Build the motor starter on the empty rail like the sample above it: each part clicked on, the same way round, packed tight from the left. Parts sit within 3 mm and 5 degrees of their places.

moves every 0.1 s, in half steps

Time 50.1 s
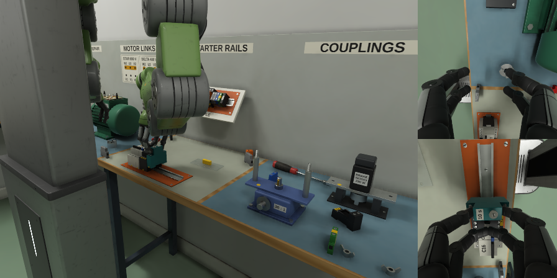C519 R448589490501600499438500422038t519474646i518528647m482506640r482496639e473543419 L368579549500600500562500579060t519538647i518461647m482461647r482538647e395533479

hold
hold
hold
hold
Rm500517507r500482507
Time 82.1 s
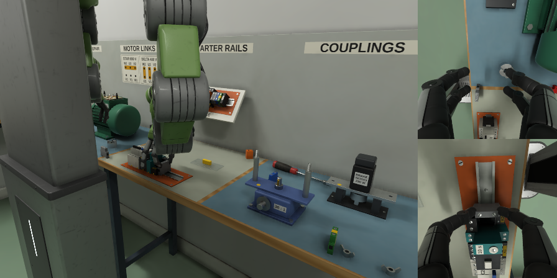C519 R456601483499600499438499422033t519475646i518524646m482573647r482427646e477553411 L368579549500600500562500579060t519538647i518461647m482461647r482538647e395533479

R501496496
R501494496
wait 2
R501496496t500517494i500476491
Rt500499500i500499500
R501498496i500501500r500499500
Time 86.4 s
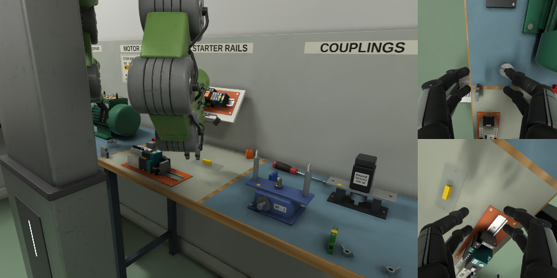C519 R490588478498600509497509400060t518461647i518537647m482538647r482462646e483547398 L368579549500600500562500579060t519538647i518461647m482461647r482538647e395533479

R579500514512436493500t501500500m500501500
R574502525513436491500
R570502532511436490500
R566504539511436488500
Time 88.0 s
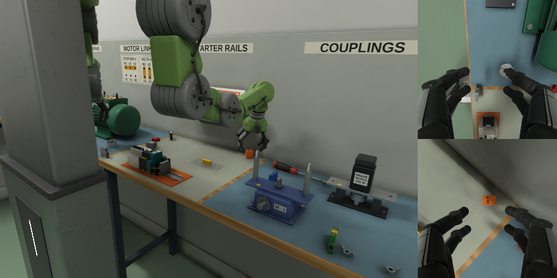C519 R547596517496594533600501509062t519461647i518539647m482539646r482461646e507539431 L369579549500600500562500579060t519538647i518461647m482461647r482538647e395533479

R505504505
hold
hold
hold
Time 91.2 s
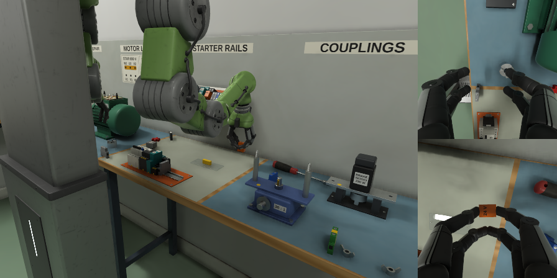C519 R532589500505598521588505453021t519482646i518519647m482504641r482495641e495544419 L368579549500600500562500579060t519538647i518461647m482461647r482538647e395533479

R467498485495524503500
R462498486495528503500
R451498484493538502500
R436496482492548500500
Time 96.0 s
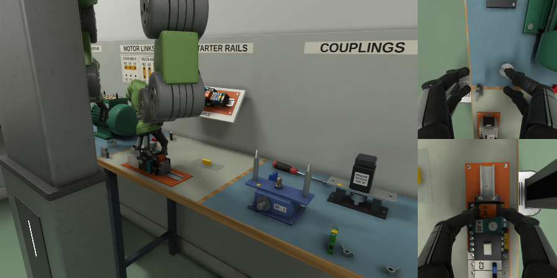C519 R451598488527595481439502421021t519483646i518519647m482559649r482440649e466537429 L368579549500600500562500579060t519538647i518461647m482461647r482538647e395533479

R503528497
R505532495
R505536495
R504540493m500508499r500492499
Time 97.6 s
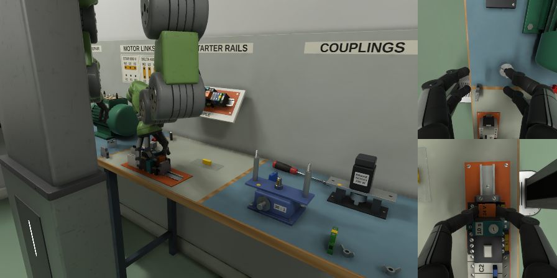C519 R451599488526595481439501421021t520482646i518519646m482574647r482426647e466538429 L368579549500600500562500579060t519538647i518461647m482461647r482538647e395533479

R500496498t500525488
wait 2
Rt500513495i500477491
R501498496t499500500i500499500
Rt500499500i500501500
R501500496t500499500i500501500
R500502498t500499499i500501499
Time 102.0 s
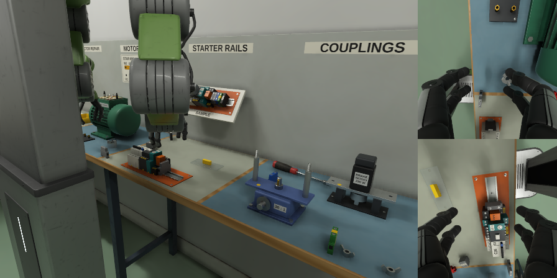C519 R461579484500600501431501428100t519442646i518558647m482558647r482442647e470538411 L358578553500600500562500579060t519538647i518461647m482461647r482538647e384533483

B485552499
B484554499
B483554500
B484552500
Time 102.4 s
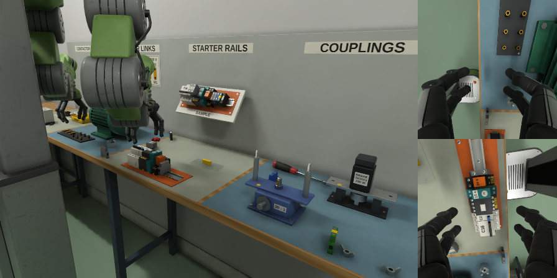C519 R438579494501600500430501428100t519442646i518558647m482558647r482442647e447538420 L335579563500600500562500578060t519538647i518461647m482461647r482538647e361533492

B486547500
B487541500
B490533500
B493523500
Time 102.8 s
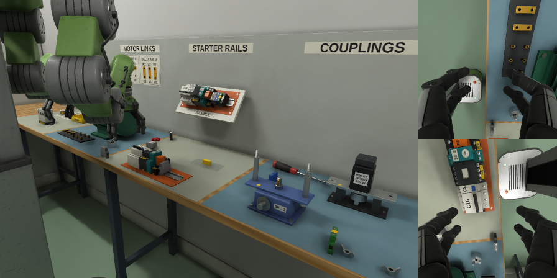C519 R419579501501600500430501428100t519442646i518558647m482558647r482442647e429538427 L316579569500600500562500578060t519538647i518461647m482461647r482538647e343533499

R505500497500500502500 B496512500
hold
hold
hold
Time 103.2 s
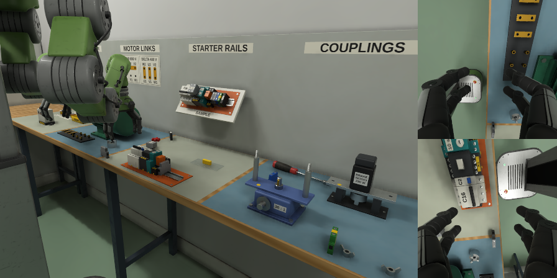C519 R417579501500600500430500428100t519442646i518558647m482558647r482442647e426538428 L314579570500600500562500578060t519538647i518461647m482461647r482538647e341533499

hold
hold
hold
R499498498
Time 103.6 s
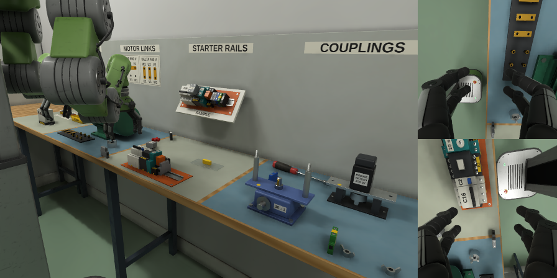C519 R417579502500600500430500428100t519442646i518558647m482558647r482442647e426538428 L314579570500600500562500578060t519538647i518461647m482461647r482538647e340533500

hold
hold
hold
R523502491t500505501i500495500m500496500r500504500 L505482497500496500500
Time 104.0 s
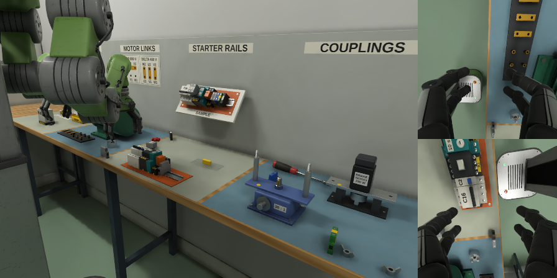C519 R417579502500600500430500428100t519442646i518558647m482558647r482442647e426538428 L314579570500600500562500578060t519538647i518461647m482461647r482538647e340533500

R549504483t500511501i500489500m500490500r500510500 L514466495500490500500
R580508477t500511500i500488500m500489500r500511500 L540470487500482500500
R604510470t500508500i500488500m500489500r500511500 L566486482500476500500
R615512467t500504500i500495500m500489500r500511500 L584504478500468500500
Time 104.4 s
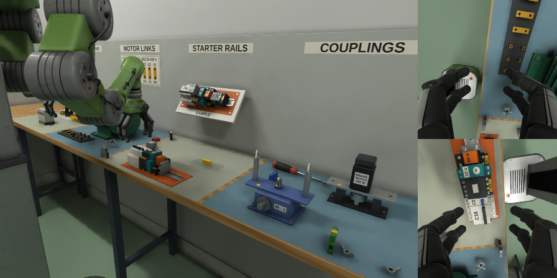C519 R433581497499600500430500428077t519453647i518546647m482547647r482452647e428538423 L322574569500600500552500586060t519538647i518461647m482461647r482538647e343532497

R618512466t500504500i500495500m500496500r500504500 L593516476500460500500
R620512466t500505500i500496500m500495500r500504500 L593524476500456498500
R620512466t500499499i500494499m500494499r500506499 L588528479500452498500
R619512468t500513498i500475495m500474495r500526495 L586528478499450498500e516524475
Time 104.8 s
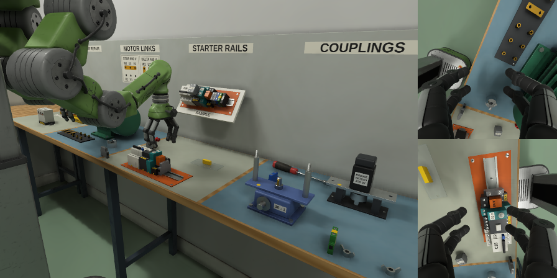C519 R456583491499600500430499428068t519457647i518541647m482541647r482458647e431538421 L340578564500600501526500597060t519538647i518461647m482461647r482538647e349539490

R620512466t500503500i500499500m500499500r500501500 L586526478499450498500e514518479
R620510466m500506501 L586526478500450500500
R620510466e517498513 L586524476500450500500e512524486
R620512466 L585524474500450498500
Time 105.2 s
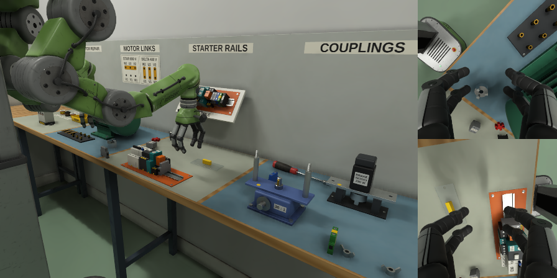C519 R485586483499600500430500428061t519461647i518538646m482538647r482462647e437538425 L361585559499600500484500599060t519538647i518461647m482461647r482538647e351544486

R621512468 L582524467500450498500
R621510468 L577522455500450498500
R620510466 L569520445500454498500
R620510466 L554516439499462498500
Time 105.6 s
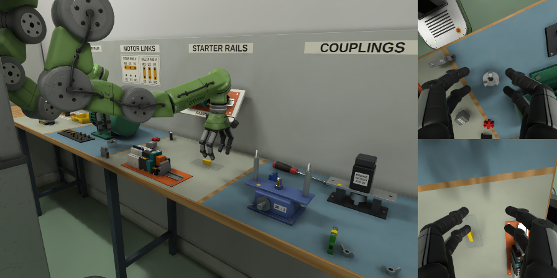C519 R511589476499600500430499428063t519460647i518539647m482539647r482461647e450536431 L378590550499600501449499586060t519538647i518461647m482461647r482538647e352550481

R619510468 L537512441499470498500
R619510468 L523508450500476498500
R619510468 L517506457500482498500
R613512470 L519508449498482500500
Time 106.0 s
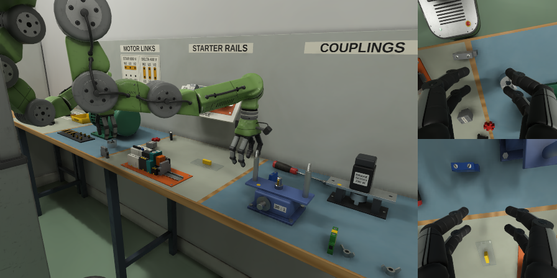C519 R537592469499600500430499428063t519460647i518539647m482539647r482461647e469533434 L385592539500600501434499575060t519538647i518461647m482461647r482538647e350553474

R601514474 L521514439498480500500
R573516481 L517520447498486500500e480504474
R544516488 L511522464498494500500
R518510494 L502514482
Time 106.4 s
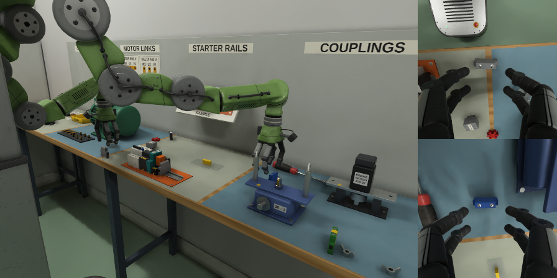C519 R554597464499600500430499428063t519460647i518539647m482539647r482461647e483528436 L389596528499600500426499568060t519538647i518461647m482461647r482538647e345555469

hold
R498496501
hold
hold
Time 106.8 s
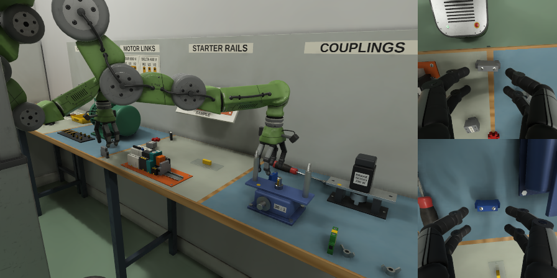C519 R555597464500600500430500428063t519460647i518539647m482539647r482461647e483528436 L389596528499600500426500568060t519538647i518461647m482461647r482538647e345555468

hold
R498498501
R495498503
hold
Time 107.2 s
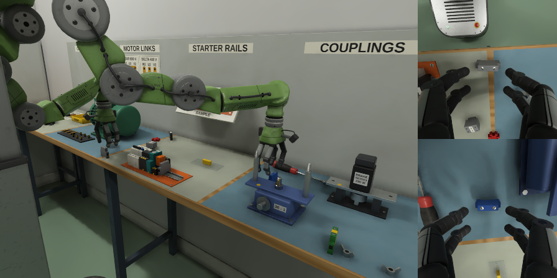C519 R555597465500600500430500428063t519460647i518539647m482539647r482461647e483528436 L389596528499600500427500568060t519538647i518461647m482461647r482538647e345555468

hold
hold
L498512500500498498500t500496500i500504500m500504500r500496500
L498526500t500490500i500510500m500510500r500490500
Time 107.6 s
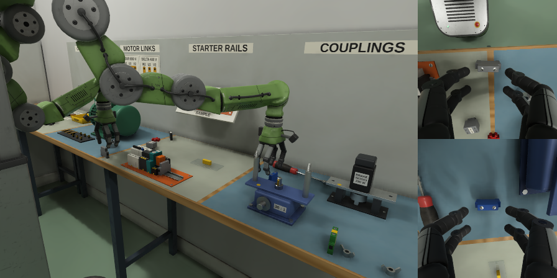C519 R555597465500600500430500428063t519460647i518539647m482539647r482461647e483528436 L389598528500600500426500567057t519536647i518463647m482463647r482537647e345556468

L498528500t500488500i500512500m500512500r500488500
L498520500t500488500i500512500m500512500r500488500
L498510500t500488500i500512500m500512500r500488500
Lt500497499i500505499m500504499r500496499
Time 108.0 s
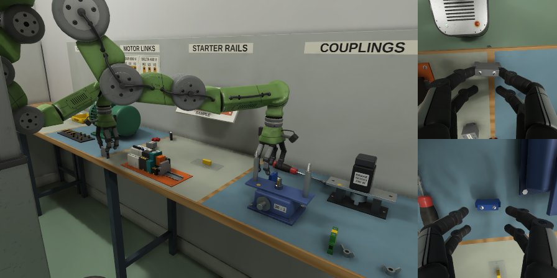C519 R555597465500600500430500428063t519460647i518539647m482539647r482461647e483528436 L389602528500600500426500567036t519525648i518473648m482477647r482522647e345557467

Lt500485494i500524491m500521492r500479492
Lt500472486i500542478m500536480r500464480
Lt500465481i500549470m500541473r500459473
Li500548471m500526483r500474483
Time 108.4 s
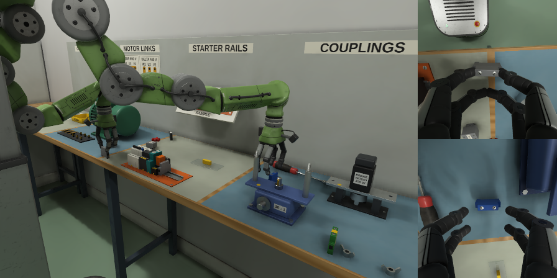C519 R555597465500600500430500428063t519460647i518539647m482539647r482461647e483528436 L389602528500600500426500567033t519523646i518474646m482495639r482505639e344558467

L496498501t500463481i500551469m500527483r500473483
hold
L496500499
hold
hold
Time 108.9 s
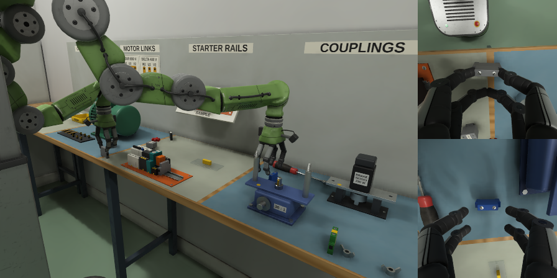C519 R555597465500600500430500428063t519460647i518539647m482539647r482461647e483528436 L389602528500600500426500567032t519523646i518474646m482495640r482505640e344558467

L510482492500502500500
L525464482500506500500
L548452467500516500500
Re502502500 L565448454500526500500e509468521
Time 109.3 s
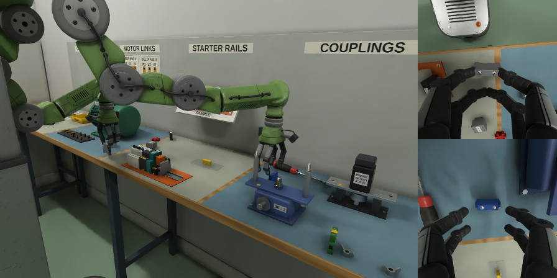C519 R555597465500600500430500428063t519460647i518539647m482539647r482461647e483528436 L395596524500600501430500571032t519523646i518474646m482495640r482505640e345555469

L575446449498534500500
L578446445498540500500
L578448445499544498500
L577448447499546498500
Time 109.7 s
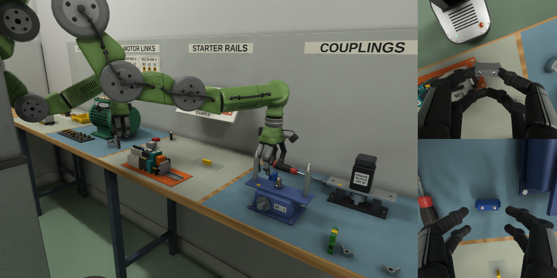C519 R555597465500600500430500428063t519460647i518539647m482539647r482461647e483529436 L412584512500600500453499588032t519523646i518474646m482495640r482505640e350547475

L577454447498548500500
L578460445498550500500
L578470445499550498500
L580480444499550498500
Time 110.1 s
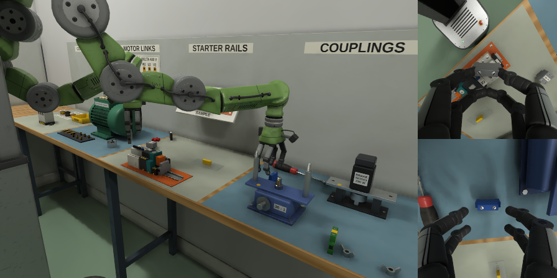C519 R555597465500600500430500428063t519460647i518539647m482539647r482461647e483529436 L427576502499600500484500599032t519523646i518474646m482495640r482505640e361540478

L582492442500550498500
L584500443500550498500
L586504443499548498500
L586508443499546498500
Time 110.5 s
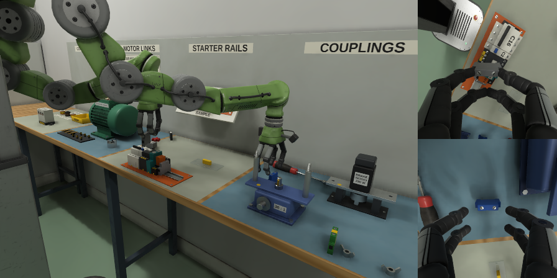C519 R555597465500600500430500428063t519460647i518539647m482539647r482461647e483529436 L448575488499600500525500597032t519523646i518474646m482495640r482505640e376538478

Re504490501 L584516443499544498500
L580524446499540498500
L560534459499532498500
L535542474499524496500
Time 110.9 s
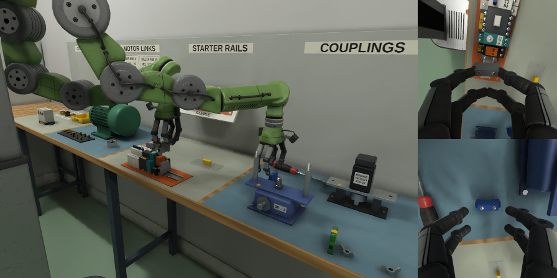C519 R555597465500600500430500428063t519460647i518539647m482539647r482461647e483528436 L465581476498600500553501585032t519523646i518474646m482495640r482505640e391538475

L515548489499516496500
L502550500499512498500
R496496501 L495552505500508498500
L493552504500506498500
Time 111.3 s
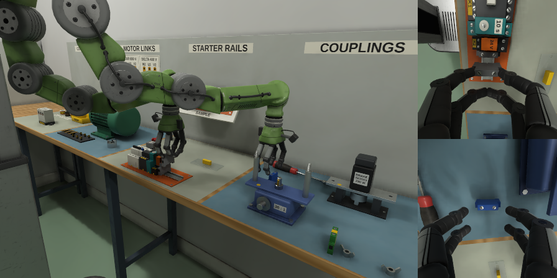C519 R555597465500600500430500428063t519460647i518539647m482539647r482461647e483528436 L467592475499600500561500579032t519523646i518474646m482495640r482505640e391543475

L493532502
L496510501
hold
hold
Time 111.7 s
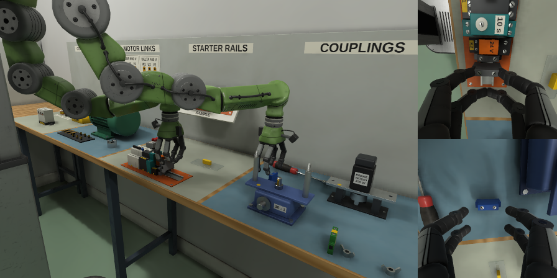C519 R555597465500600500430500428063t519460647i518539647m482539647r482461647e483528436 L467596475500600500562500578032t519523646i518474646m482495640r482505640e390545475

Re502508500 L492506506498500500500
L489514512498500501500
L492514508
L497508503
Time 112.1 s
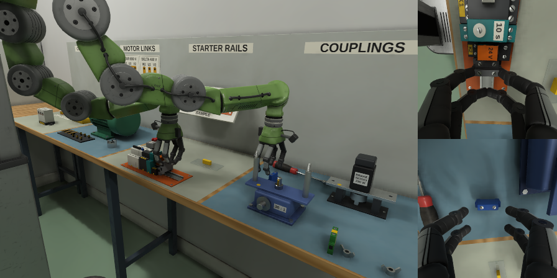C519 R555597465500600500430500428063t519460647i518539647m482539647r482461647e483529436 L466599477499600499562501578032t519523646i518474646m482495640r482505640e389547476

L498508500
L498508500
L498510500
L496514499
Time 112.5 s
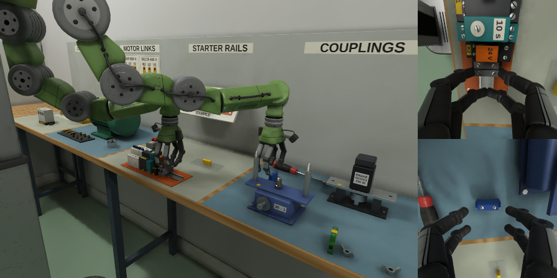C519 R555597465500600500430500428063t519460647i518539647m482539647r482461647e483529436 L466601477499600499562501578032t519523646i518474646m482495640r482505640e390547476

L496516501
L496522501
L494528500
L496532501
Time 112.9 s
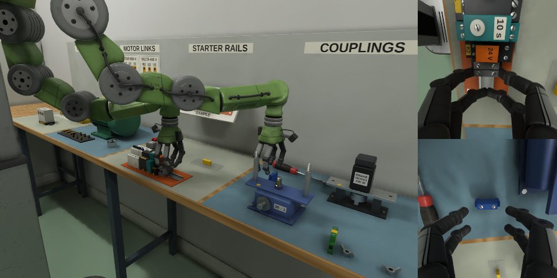C519 R554596465500600500430500428063t519460647i518539647m482539647r482461647e483529436 L466601477499600499562501579032t519522645i518474646m482495640r482505640e390547476

L496532501
hold
L494522500
L494510500
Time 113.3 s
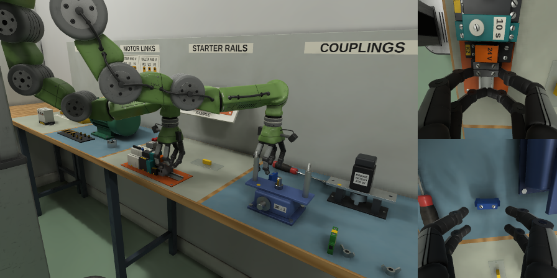C519 R554597465500600500430500428063t519460647i518539647m482539647r482461647e483529436 L466601477499600499562501579032t519522645i518473645m482495640r482505640e391547476

L494500499
L496492499
L496492499
L496492499
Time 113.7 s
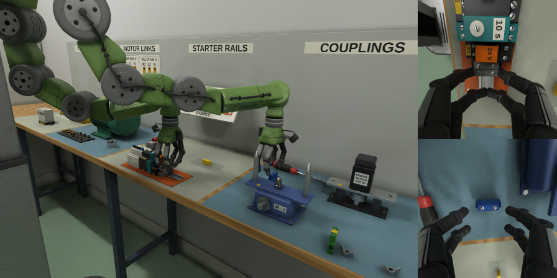C519 R555597465500600500430500428063t519460647i518539647m482539647r482461647e483529436 L466601477499600499562502578033t519522645i518473646m482495640r482505640e390547476

hold
hold
R497510497t500503500i500497500m500497500r500503500 L498496500t500471487i500542480m500522487r500479487
R495522495500502500500t500508500i500492500m500492500r500508500 Lt500490497i500516496m500508496r500492496
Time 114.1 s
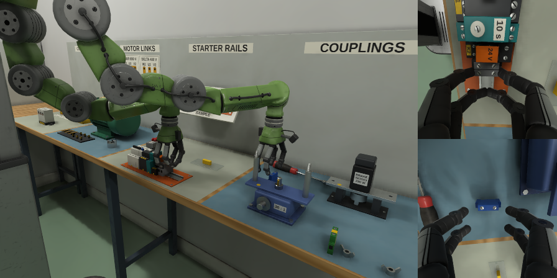C519 R555598465500600500430500428062t519461647i518539647m482539647r482461647e483529436 L466601477499600499562501578033t519522645i518474646m482495640r482505640e389548476

R495522497t500512500i500488500m500488500r500512500 L498498500t500501500i500500501m500500501r500500501
R496516499t500512500i500488500m500488500r500512500 Lt500501500i500499500m500499500r500501500
R498508500t500512500i500488500m500488500r500512500 Lt500502500i500499500m500499500r500501500
Rt500512500i500488500m500487500r500513500 Li500499499m500499499r500501499
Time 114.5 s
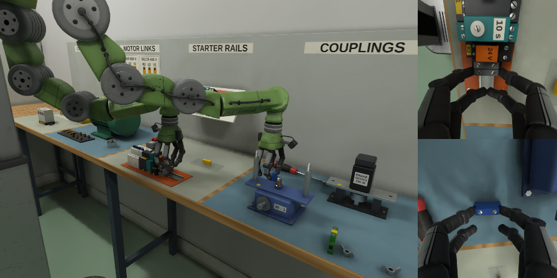C519 R555602464500600500430500429037t519474647i518527647m482526647r482474647e483531436 L466601477499600499562501578038t519525646i518471647m482493641r482507641e389547476

Rt500509497i500486496m500487496r500513496 Lt500505500i500496499m500492501r500508501
Rt500522490i500466485m500471486r500529486 Lt500512500i500489499m500478504r500522504
Rt500534481i500451470m500461473r500539473 Lt500517500i500484499m500471505r500529505
Rt500535481i500452470m500468478r500532478 Lt500519500i500482500m500470504r500530504
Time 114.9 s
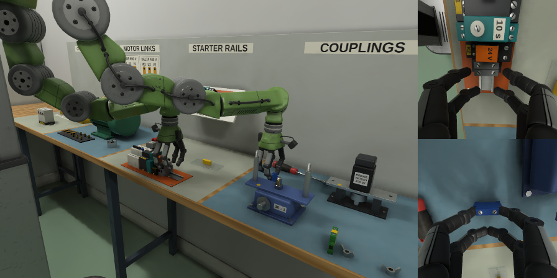C519 R555602464500600500430500429033t519476646i518525647m482505639r482495639e483531436 L466601477499600499562501578058t519536646i518462646m482475645r482525645e389547476

Rt500538480i500449468m500472482r500528482 Lm500478502r500522502
L496500501t500506501i500495501m500487501r500514501
Li500501500
Rm500472481 Li500502500m500497500
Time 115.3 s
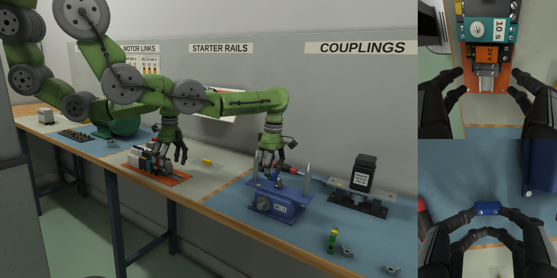C519 R555602464500600500430500429033t519477646i518525646m482505640r482495640e483531436 L466601477499600499562501578082t519549647i518451647m482454647r482547647e389547476

R490484500500504500500 L496482501500502500500
R479466501500510500500 L491460502500504500500
R460458504500526500500 L484450506500508500500
R439462505500546500500 L479452511500512498500
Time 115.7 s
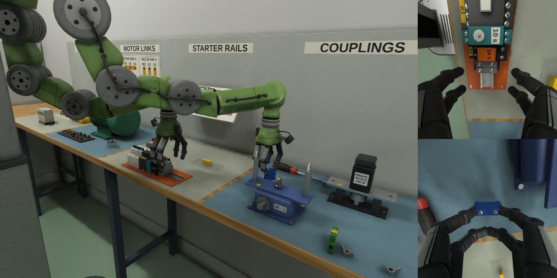C519 R550597465500600500423500436033t519477646i518525646m482505640r482495640e479532435 L464594478499600499565501576080t519548647i518452646m482452647r482547647e388545476

R428470507500560500500 L478460515500514498500
R426478508500566500500 L479468517500516500500
R428486507500570502500 L477470535500522500500
R433490506500572502500 L471470559500530498500
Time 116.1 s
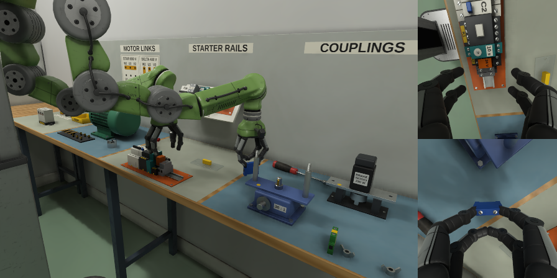C519 R537592466501600501404501473033t519477646i518525646m482505640r482495640e466537432 L460587481500600499572501569080t519548647i518452646m482452647r482547647e385543477

R436490507500574502500 L470476577503538497500
R435490506500576502500 L472486588503546497500
R436492507500576502500 L475494593503550497500
R439494505500574502500 L477498591503552497500
